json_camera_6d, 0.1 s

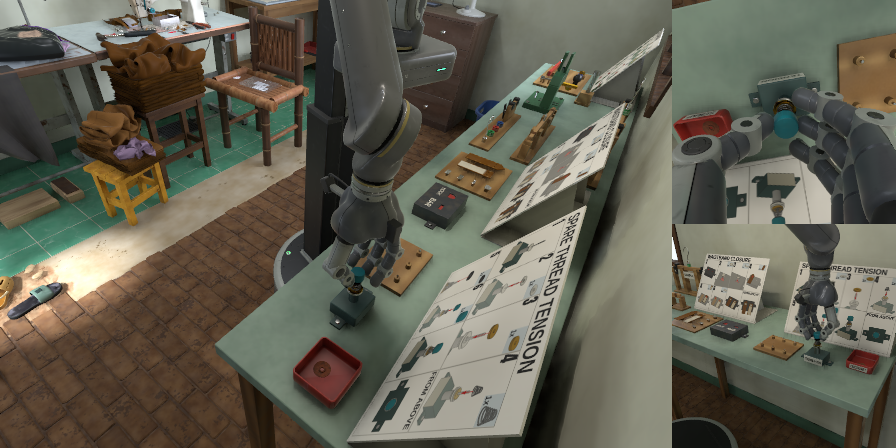R 38 83 676, -8 76 65, 77 -37 52, 22, tips 0 -22 175, 30 16 177, 0 23 179, -30 17 177. Camera 603, 8 -76 -65
{"arm": {"position": [0.038, 0.083, 0.676], "rotation": [-0.637, -0.536, 0.554, 0.767, -0.371, 0.523], "gripper": 0.022, "thumb": [0.000, -0.022, 0.175], "index": [0.030, 0.016, 0.177], "middle": [0.000, 0.023, 0.179], "ring": [-0.030, 0.017, 0.177]}}

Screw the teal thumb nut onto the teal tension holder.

{"arm": {"position": [0.037, 0.086, 0.679], "rotation": [-0.637, -0.536, 0.554, 0.767, -0.371, 0.524], "gripper": 0.007, "thumb": [0.000, -0.017, 0.173], "index": [0.030, 0.016, 0.177], "middle": [0.000, 0.014, 0.176], "ring": [-0.030, 0.018, 0.177]}}
